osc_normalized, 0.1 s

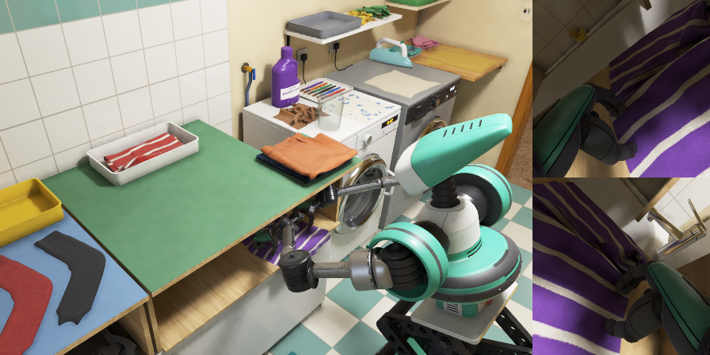R 706 -124 587, 3 -1 -100, 99 10 3, 48, tips 15 15 124, 24 79 125, 6 78 125, -10 41 66, -22 39 60. L 696 108 587, 5 0 -100, -99 -10 -5, 48, tips 15 -15 124, 23 -78 125, 6 -78 125, -10 -41 66, -21 -39 59. Base. Camera -225 1017 1791, 59 -58 -55, -70 -71 0

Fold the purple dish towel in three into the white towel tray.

[0.020, 0.003, -0.010, -0.005, 0.018, 0.006, 0.00, 0.000, 0.000, 0.000, 0.000, 0.000, 0.000, 0.000, 0.000, 0.000, 0.000, 0.000, 0.000, 0.000, 0.000, 0.000, -0.033, -0.009, -0.003, -0.003, 0.026, 0.005, 0.00, 0.000, 0.000, 0.000, 0.000, 0.000, 0.000, 0.000, 0.000, 0.000, 0.000, 0.000, 0.000, 0.000, 0.000, 0.000, 0.000, 0.000, 0.000]
